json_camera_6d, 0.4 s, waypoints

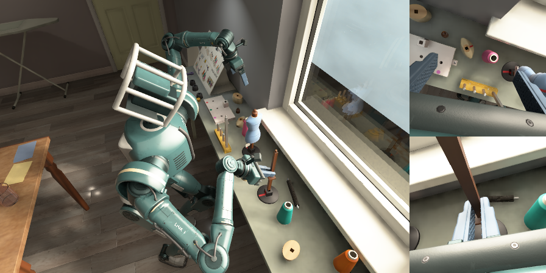R 258 140 932, 87 17 45, 24 67 -71, 10. L 164 -284 1127, 39 55 73, 38 63 -68, 110. Base. Camera 941, -8 -70 -71
{"right": {"position": [0.258, 0.140, 0.932], "rotation": [0.424, -0.725, -0.542, 0.237, 0.667, -0.707], "gripper": 0.010}, "left": {"position": [0.164, -0.284, 1.127], "rotation": [0.836, -0.547, -0.034, 0.383, 0.628, -0.677], "gripper": 0.110}, "base": [0.000, 0.000, 0.000]}

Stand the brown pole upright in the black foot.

{"right": {"position": [0.260, 0.149, 0.940], "rotation": [0.429, -0.721, -0.543, 0.237, 0.670, -0.703], "gripper": 0.000}, "left": {"position": [0.164, -0.284, 1.127], "rotation": [0.836, -0.547, -0.034, 0.383, 0.628, -0.677], "gripper": 0.110}, "base": [0.000, 0.000, 0.000]}
